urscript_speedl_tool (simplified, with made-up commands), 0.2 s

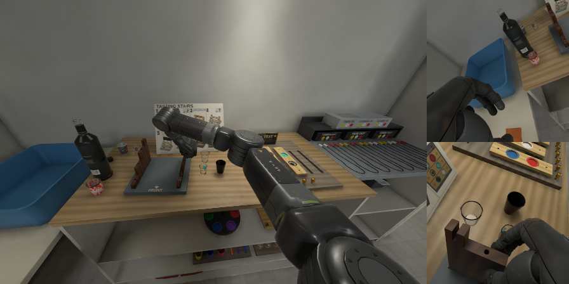R -120 406 560, -26 92 28, 96 27 1, 11, tips 16 32 124, 25 58 126, 6 59 125, -10 43 56, -22 42 51. L -472 209 35, -3 100 8, 38 9 -92, 36, tips 16 -21 124, 23 -72 125, 6 -72 126, -10 -40 66, -22 -39 60. Base. Head -37 29. Camera 517, 2 51 86, 100 -3 0

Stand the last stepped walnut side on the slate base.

right: speedl(in_tool([-0.003, 0.013, 0.009, -0.02, 0.00, -0.01]), a=5)
right: rq_move(255)
right: set_thumb([0.000, 0.000, 0.000])
right: set_index([0.000, 0.000, 0.000])
right: set_middle([0.000, 0.000, 0.000])
right: set_ring([0.000, 0.000, 0.000])
right: set_little([0.000, 0.000, 0.000])
left: speedl(in_tool([0.000, 0.000, 0.000, 0.00, 0.00, 0.00]), a=5)
left: rq_move(158)
left: set_thumb([0.000, 0.000, 0.000])
left: set_index([0.000, 0.000, 0.000])
left: set_middle([0.000, 0.000, 0.000])
left: set_ring([0.000, 0.000, 0.000])
left: set_little([0.000, 0.000, 0.000])
set_base([0.000, 0.000, 0.00])
set_head([0.00, 0.00])
